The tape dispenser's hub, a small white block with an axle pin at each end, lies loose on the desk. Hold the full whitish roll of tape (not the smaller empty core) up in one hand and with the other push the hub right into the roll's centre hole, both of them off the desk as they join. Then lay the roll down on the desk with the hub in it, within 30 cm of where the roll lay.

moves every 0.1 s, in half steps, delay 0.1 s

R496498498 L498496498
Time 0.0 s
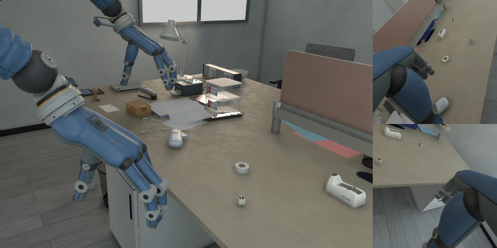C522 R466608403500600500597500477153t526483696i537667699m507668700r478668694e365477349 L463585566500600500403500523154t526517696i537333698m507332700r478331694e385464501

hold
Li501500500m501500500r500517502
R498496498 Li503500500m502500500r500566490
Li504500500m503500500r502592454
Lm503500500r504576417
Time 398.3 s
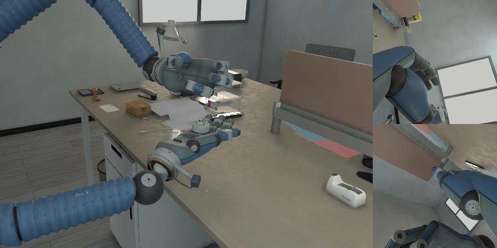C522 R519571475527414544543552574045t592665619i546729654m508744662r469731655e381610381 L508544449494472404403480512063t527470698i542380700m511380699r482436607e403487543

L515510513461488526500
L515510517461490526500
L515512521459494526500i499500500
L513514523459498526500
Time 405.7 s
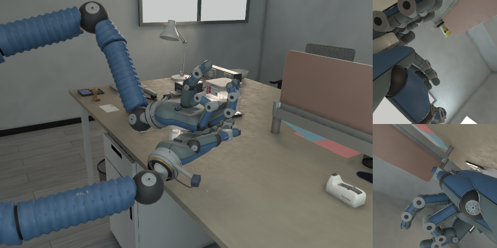C522 R519571475527414544543552574045t592665619i546729654m508744662r469731656e381609382 L523556473540413470425451543063t527470698i542381700m511380699r482436607e416523558

R494456502506498510500m500497504r500498503 L501546512495502488500
R496458498507498512500m500497504 L501548514497502486500i500499500
R498460496505496512500r500495506 L503548516499502486500
Rm500497505
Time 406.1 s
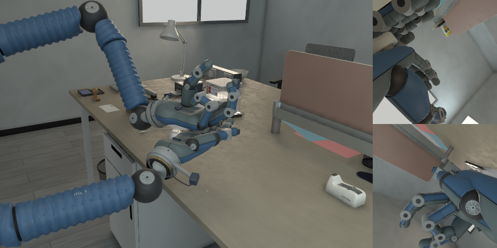C522 R519570475528415544544552573045t592665619i546729654m508745661r469735651e381610381 L523556473539413469425450544064t527470698i542380700m511380699r482436607e415523558

Rr500493508
R502460498505498512500m500497505r500494508 L501550514497500484500
R502460500506498510500r500494507 L499550512497500484500
R502458502508498510500m500495506r500494507 L496550510493500486500
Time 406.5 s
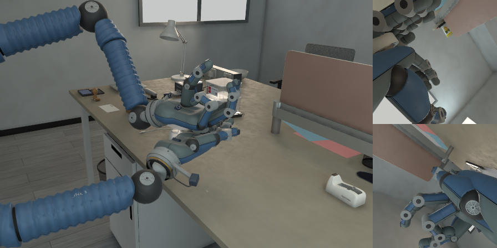C522 R519570475527414544544552574046t592665619i546729654m508747660r469732654e381611381 L524556473541414470426450544064t527470698i542380700m511380699r482436607e415523559

R502458506508498510500m499493507r500494506 L496552506491498486500
R502456510510498510500 L494550502489498488500i501500500e538570456
R503454512510500508500m499498502r500497503 L494550496488498491500
R501452514512500505500r500497503 L492548492488498491500
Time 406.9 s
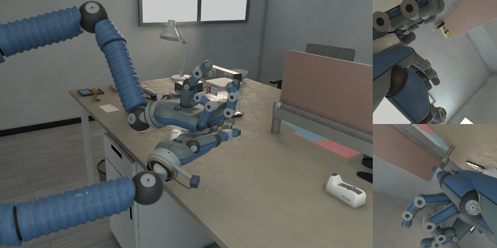C522 R519571474528414543544551574044t592665619i546729654m508742665r470728658e381610382 L524556474541413472425450544064t527470698i542380700m511380699r482436607e415523558

R501452514 L490548490486498493500
R501452514514502505500m500499501 Li499501500
R499452512514502505500m500499501
R498450510514502505500r499499502 L492546494
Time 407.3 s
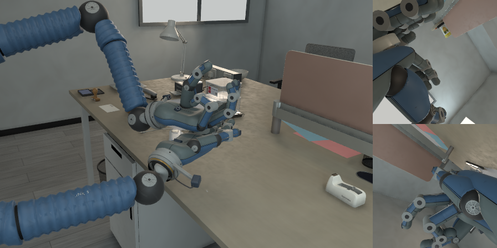C522 R520571475528414543544551574045t592665619i546729654m508744664r470728659e381609382 L523557474540413471425450543063t527470698i542380700m511380699r482436607e416523557

R498450508512500505500 L494546496486498493500
R496452506510500508500m500500501r499500501 L496546500488500491500
R496452504508500508500m500500501r499500500 L496546504492500490500i500499500
R494454502506500510500m500499501r500500501 L498546510493502488500
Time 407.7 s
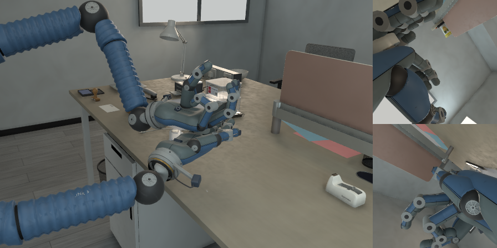C522 R519571475527414544544552574046t592665619i546729654m508746661r469731656e381609382 L523556473540413470425450543063t527470698i542381700m511380699r482436607e416523557

R494454500507498512500 L503546514497502486500
R496456498505496512500 L505548516497502484500
R498458496m500497503r500497503 L505550518499502484500
L505550520
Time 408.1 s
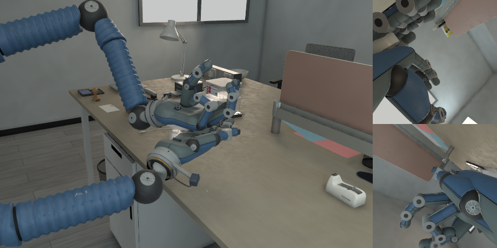C522 R519570475527414544544551574046t592665619i546729654m508746661r469736650e381610382 L523556473540414470426450544064t527470698i542380700m511380699r482436607e415522558

Rr500496504
R500460502m500497504r500492509 L503548514
R500460504505498512500m500496505r500493509 L500548510497500484500
R500460506507498512500 L498548506495498484500
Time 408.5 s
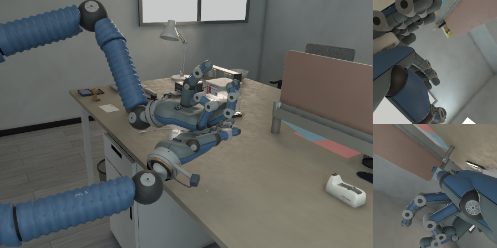C522 R519570474527414543544551574046t592665619i546729654m508747660r469733652e381610382 L523556474541414470426450544064t527470698i542380700m511380699r482436607e415522558

R502458508508498510500m500495506r499494508 L496548504491498486500
R502458510510498510500r499493508 L494550500489498488500
R503454512512500507500r500493508 L492548496488498491500
L492548494486498493500
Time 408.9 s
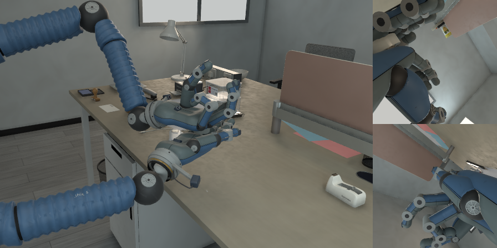C522 R519571475527414543544551574045t592665619i546729654m508744664r469730657e381610382 L524556474541413472425450544064t527470698i542380700m511380699r482436607e416523558

R501452512514502505500 L490548492
Rm500499502r500498503 L490548492484496493500
Rr500498502
R498450510512502505500m500500501r500499501 L492548494486498495500
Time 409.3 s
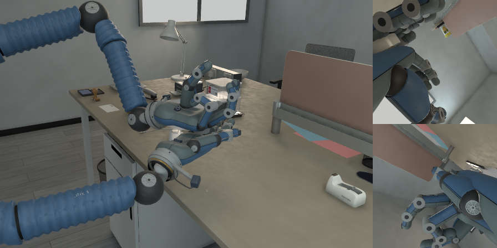C522 R519571475528414543544551574045t592665619i546729654m508744664r469729658e381610383 L523556474540413471424451543064t527470698i542380700m511380699r482436607e416523557

R498450508512500505500m500499501 L494548498488500493500
R496450506510500508500m500500499 L496546502490500492500
R496452504508500508500r499499501 L498546506490500490500i501500499
Rm500499501 L498546506490500490500
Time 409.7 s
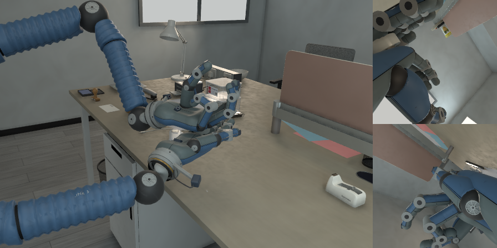C522 R519571475527414544543551574045t592665619i546729654m508745662r470730656e381609383 L523557473540414470425450543064t527470698i542380700m511380699r482436607e416523558

Rm500498503r499498502
R498456504m500497504
Rr500497504 Li500500501
hold
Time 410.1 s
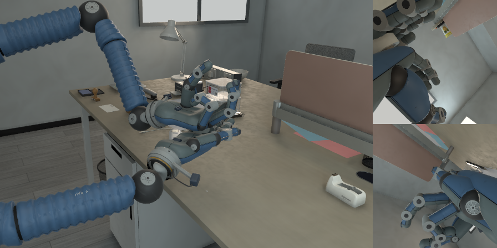C522 R519570475528414544544552574046t592665619i546729654m508746661r469732654e381610382 L524556474540413471425451544064t527470698i542380699m511380699r482436607e416523558

Rm500497504 Li499500501
hold
Rm500496504r501495506
hold
Rm500497504
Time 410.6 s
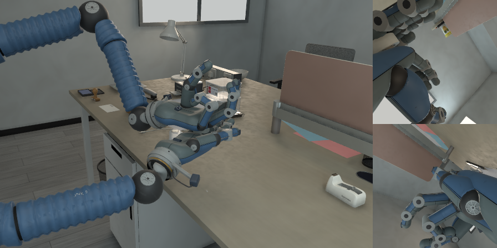C522 R519571475528414543544551574045t592665619i546729654m508745662r469732654e381610382 L524556474540413471425451544064t527470698i542380700m511380699r482436607e416523557

Rm500498503
Rm500498503r500495506 L496550504494500490500
hold
hold
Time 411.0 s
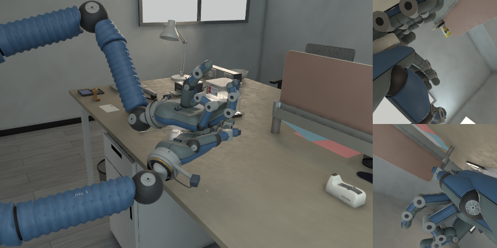C522 R519571475528414543544551574045t592665619i546729654m508745663r470731655e381610382 L523556473541413471425450544064t527470698i542380700m511380699r482436607e416523558

R498456506508498510500
Rr500497504
Rm499497503 Li500501499
Rr500497504
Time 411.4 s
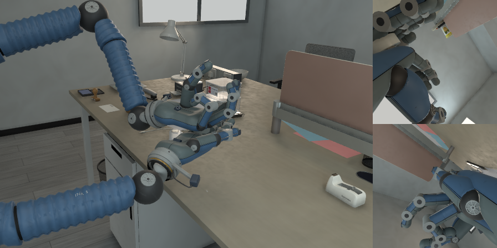C522 R519571475527414543544551574045t592665619i546729654m508745662r470731656e381610382 L524556473541414471425450544064t527470698i542380700m511380699r482436607e415523558

Rr500497503
Rr499497503
hold
R498456504506498510500r500497504 L498548508495500486500i500499501
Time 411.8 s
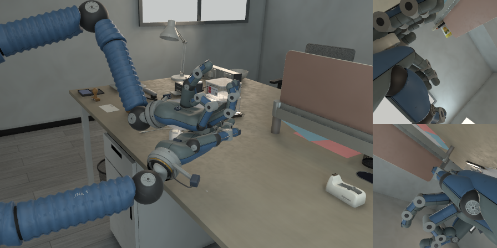C522 R519571475527414543544551574045t592665619i546729654m508744663r470731655e381610382 L524556473541414471425450544063t527470698i541381699m511380699r482436607e415523558

R498456502505496512500 L502548510499502486500
R498458500m499499502r500496505 L505548514501502486500
R498458498503496512500 L507548516503504488500
Rm500497503 L507550518
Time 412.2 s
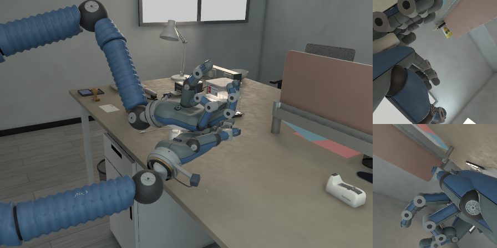C522 R519570475527414544544551574045t592665619i546729654m508745662r469733654e381610382 L524556473541414469426449543064t527470698i542380700m511380699r482436607e415522558

Rm500496504r500494506 L507550516503502486500
R500460498503496512500m500496504 L507552514501502486500i501500500
R502460498502496510500m500497504 L504552510501500488500
R502460502504498510500m500496505r500495506 L500550508497500488500
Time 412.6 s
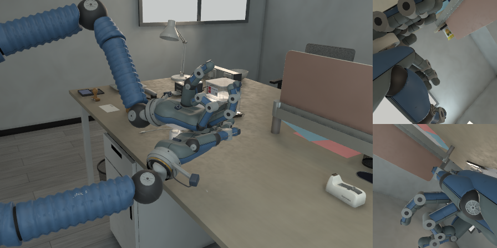C522 R519570475527414543544551574045t592665619i546729654m507745661r469731655e380611382 L525557473543416468427447543064t527470698i542380700m511380699r482436607e415521558

R504458504506498508500r500494507 L498550504496498490500
R504456506508500508500 L494548500494498492500
R502456508510500506500 L492548498490498492500i499500499
R502454510 L490548494488498493500
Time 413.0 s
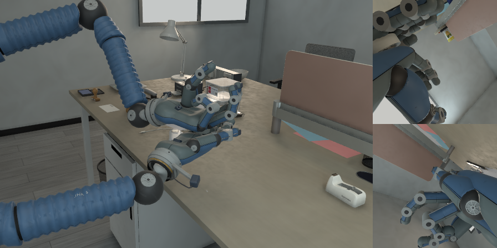C522 R519571474527414543544551574045t592665619i546729654m507744663r469729657e381610383 L525557473545416469428445542064t527470698i542380700m511380699r482436607e415520558

R503454512512500503500r500497504 L490548492486496493500
Rm501498502r500498503 L490548492
Rm501499502r500499502
R498452508512502503500r500500501
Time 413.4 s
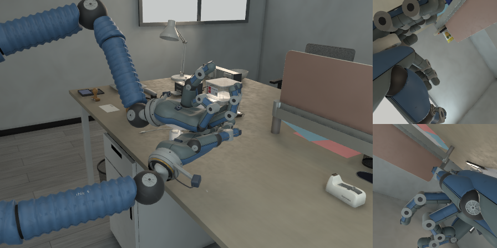C522 R520571475527414543544551574044t592665619i546729654m508743664r469728658e381609383 L525557473545417469427445541064t526470698i541380699m511380699r482436607e415520558

R498452506510502506500m500500501r500499501 L490546498486500493500i500500501
R496452502510500506500r500499501 L492546502488502493500
R496452500508500506500m499500500r500499500 L496546506490502490500
R496454500506498508500m499500500r500498502 L498546510493502488500
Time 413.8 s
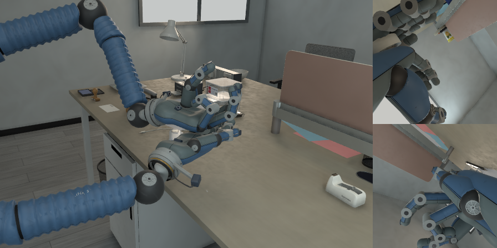C522 R520571475527414544544552573046t592665619i546729654m508746662r470731656e381609383 L525557472545417467427445541064t526470698i542380700m511380699r482436607e415520558

R496458498504498510500 L503548514495502486500
Rm500497503 L503548516497502484500
R498460496503496512500r499497504 L505548518499502484500
Rm500494506
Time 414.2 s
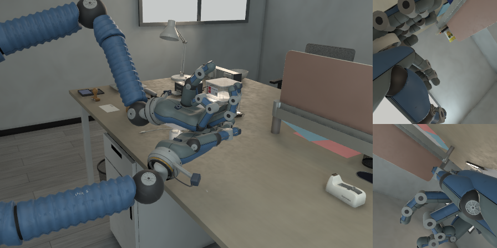C522 R519570475527414544544551573047t592665619i546729654m508749658r470732654e381610382 L525557472545417467428444542064t527470698i541380700m511380699r482436607e414519558

Rm500494507r499496505 L503548518499502482500
R500462498m500494507r500495506 L501548516
R500462500505498512500m500494507r500494507 L501550514497502482500
R502462502504498510500r500494507 L498550510495500484500i501500499
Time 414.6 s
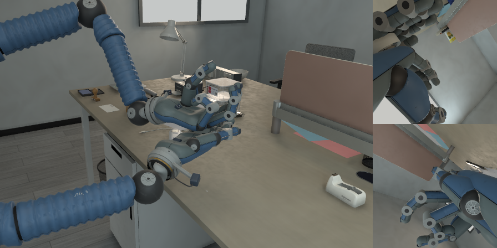C522 R519570474526414544544551574045t592665619i546729654m508745661r469733653e381610382 L525557472546418467429444542064t527470698i541380700m511380699r482436607e414519559

R502460506506498510500m500495506r500494507 L496550508493498484500
R504458508508498508500m500495506 L494548502491498486500
R504456510510500508500r500495506 L492548498489498488500
R502456510510502506500m500497504 L490548496488496491500
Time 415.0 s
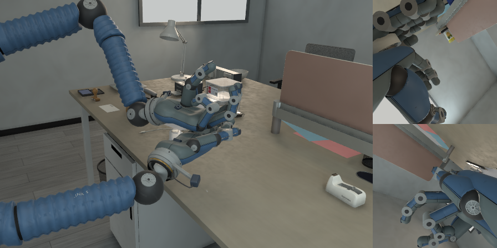C522 R519570475527414543544551574044t592665619i546729654m508742665r469731656e381610383 L525557473546417469428444542064t527470698i542380699m511380699r482436607e414520558

R502454510512502503500m500498502 L488548493486496493500i499500501
Rm499500501r500497503
Rr500498503
R498452508512502503500m500501500r500499502 L490548496
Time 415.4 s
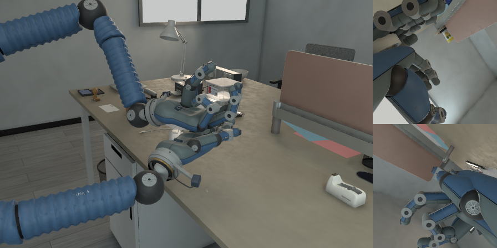C522 R520571475527414543544551574044t592665619i546729654m508742665r469729658e381609383 L525557473545417468427445541064t527470698i542380700m511380699r482436607e415520558

R498452506510502504500m500499500r500499502 L492548498486500493500
R496452504510500506500m501500500r500499502 L494548502488500493500
R496452500508500506500r500499501 L496546506490502490500
R496454498506498508500m500498502r500496504 L498546510493502488500
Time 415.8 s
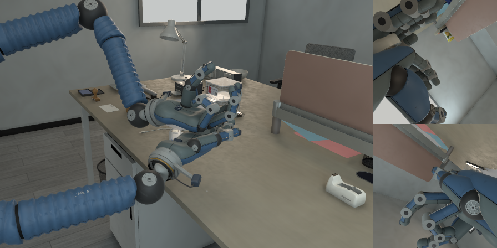C522 R519571475527414544544552574045t592665619i546729654m508745662r469732655e381609383 L525557472545417467427445541064t527470698i541380700m511380699r482436607e415520558

R496456496504498510500 L501548516495502486500
R498458496503498512500r499497503e513480481 L503548516497502484500i500500499
R498460496m500497504r499497503 L503550518499504482500
R500462496501496512500m500496505r499496504 L503548520
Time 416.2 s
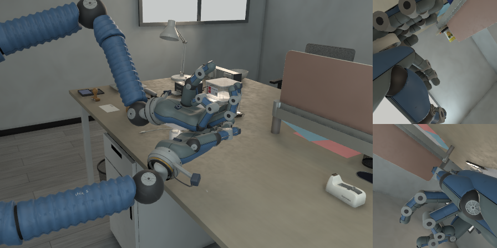C522 R519570475527414544544551574046t592665619i546729654m508746661r470732654e381610382 L525557472546417467429444542064t527470698i541380700m511380699r482436607e414520559

Rr499496505 L503548520
R500460500503496512500m500494507r499495506 L503548518499500482500
L501548514499500482500i501500501
R502460502505498512500m500494507r499495506 L498550510497500484500
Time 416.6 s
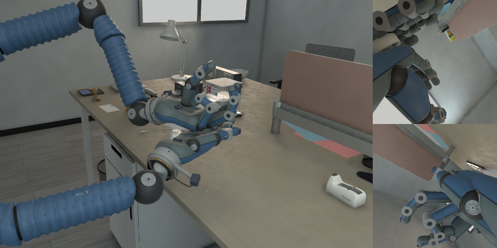C522 R519570475526414544545551574046t592665619i546729654m508746660r469732654e381610382 L525557473546417468429444543064t527470698i541380699m511380699r482436607e414520559

R502460504506498510500 L496550506493498486500
R502460506508498508500 L494550502491498488500
R502458510510500506500 L492550498489496488500
R504456510 L490550496488496491500i499500500
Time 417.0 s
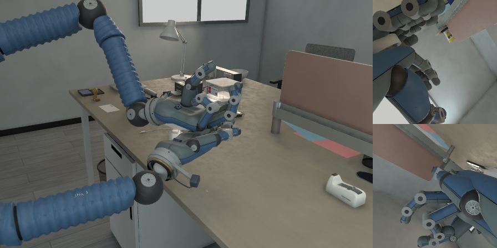C522 R519570474527414543544551574045t592665619i546729654m507744663r469730656e381610382 L525557473546417469428445542064t527470698i542380700m511380699r482436607e414520559

R503454512512502503500 L490550494
Rm501498503r500498503 L490548492486498493500
R500452510512502503500
R498452508m501499502 L490548496486498495500
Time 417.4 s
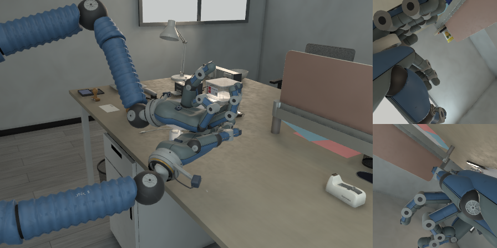C522 R520571475527414543544551574044t592665619i546729654m508743664r469730657e381609383 L525558473545416469427445541064t527470698i542380700m511380699r482436607e415521558

R498452506510500506500r500498502 L492548498486498493500i500500499
R496452504508500506500m500498502 L494548502488500493500
R496454502m500499501r500499502 L496548506492502490500
R496454502508500508500r500499501 L496546508
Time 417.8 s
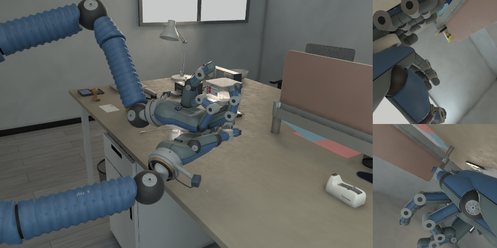C522 R520571475527414544544552574045t592665619i546729654m508745663r470730656e381609382 L525558472545417468427445541064t526470698i541381699m511380699r482436607e415521558

Rm500498503r500498502
Rm499497503r499499501 Li500500501
Rm499497503r499497503
R500458502506498508500m499497503r499496504
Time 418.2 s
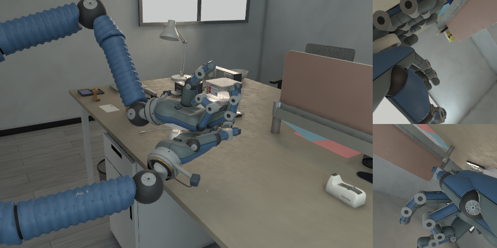C522 R519570475527414543544551574046t592665619i546729654m508746661r470732654e381610382 L525557472545417468428444542064t527470698i542380699m511380699r482436607e414520559

Rm500497504r500495505
Rm500496504r500497504
Rm500496505r500496505
Rr500496505
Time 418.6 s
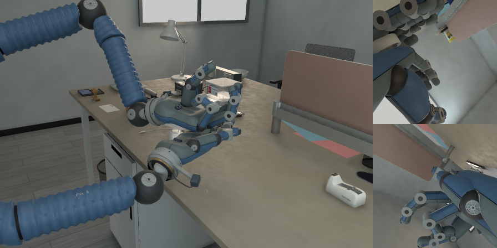C522 R519570475527414543544551574045t592665619i546729654m507745662r469731655e381610382 L525557473546417468428444542064t526470698i541380700m511380699r482436607e414520559

Rm500497504r500496505 L496548506
Rr500497504
Li501500499
R500458500504498508500r500497504 L498550510497502486500
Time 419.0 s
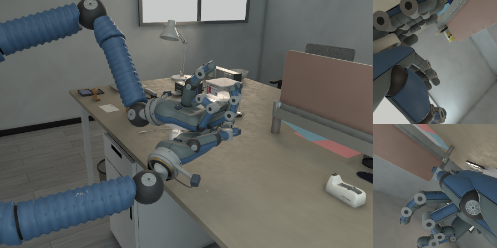C522 R519570475527414543544551574045t592665619i546729654m507745662r469731655e381609382 L525557472545417468428445542064t527470698i542380700m511380699r482436607e414520559

R498458498502498510500 L501548514499502484500
L501548516501502484500
R498458496501496512500r500495506 L503548520501502482500
Rm501496504 Li499500501
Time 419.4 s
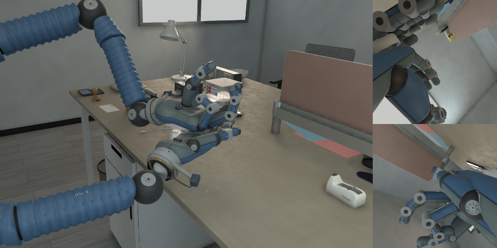C522 R519570475527414543544551574045t592665619i546729654m507745662r469733654e381610382 L525557472545417468428445542064t527470698i542380699m511380699r482436607e414520559

hold
R500460498502496510500 L501550518501502484500
R500460500m500497504r500494507 L499550514499500484500
R502460504504498510500m500497505 L496550510497500484500
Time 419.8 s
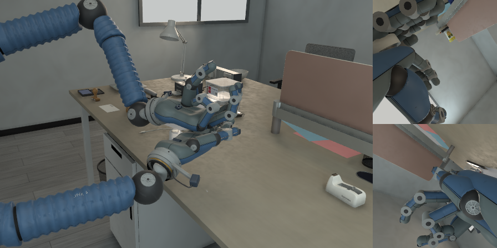C522 R519570474527414543544551574045t592665619i546729654m508744663r469732654e381610382 L526557472546417468429444543064t527470698i541380700m511380699r482436607e414520559

R504458506504498508500m500497504 L494550506495498486500
R504458508506500508500m500497504r500495506 L492552502493498488500
R502456510508500506500m500497503 L490552498490498490500
R500456510510500504500 L488552497488498493500
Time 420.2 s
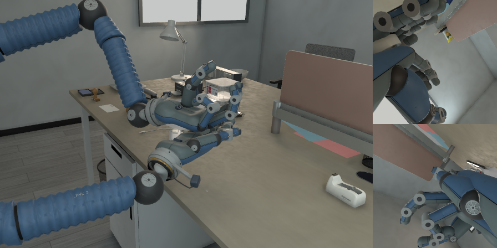C522 R519570474528414543544551574045t592665619i546729654m508744663r469730657e381610382 L526557473546416470428445542064t527470698i541380700m511380699r482436607e415521558

R501454512r500497503 L488550495
L488550495486498495500
R500452510512502503500m500499501r500498502 L490550494486498495500
R498452508510502504500m500500501r500499501 L490548496488498495500
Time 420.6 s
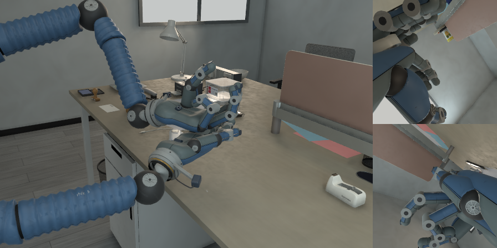C522 R520571475527414543544551574044t592665619i546729654m508743664r469729658e381609383 L525557472545416469427446541064t527470698i541380700m511380699r482436607e415521558

R498452506m501500500 L492548500490500492500
R496454504508500506500m500499501r500499501 L494548504490500492500
R496456500506498506500m500499501r500500501 L496548508492502490500
R496456498504498508500m500499502r500499501 L499548512495502488500
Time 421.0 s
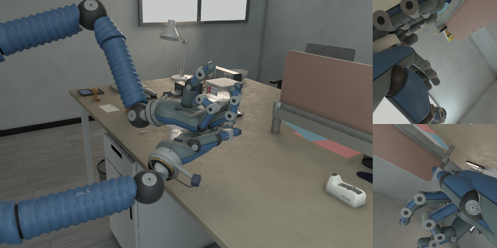C522 R519570475527414543544551574045t592665619i546729654m508745662r469730656e381609383 L525557472544416468427445542064t527470698i541380700m511380699r482436607e415521558

R498458496502498508500 L499550516499502488500
R498458494502498510500m500496504 L501550520501502486500
R498460494500498510500m500497504 L501550522501502486500
Rm500495505r500497504
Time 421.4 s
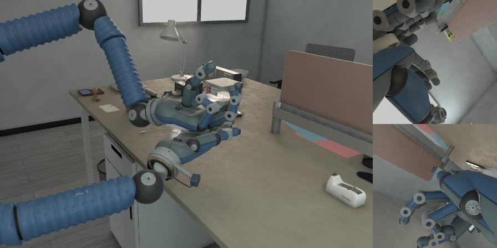C522 R519570475527414543544551574046t592665619i546729654m508747660r469732654e381610382 L525557472544417467428445542064t527470698i541380700m511380699r482436607e415521558

Rm500494507
R502462498m500492508 L501552518501502484500
R502460500502496508500m500494507r501495506 L499550514499500484500
R502460504504498508500m500494507r501495507 L496550510497500486500
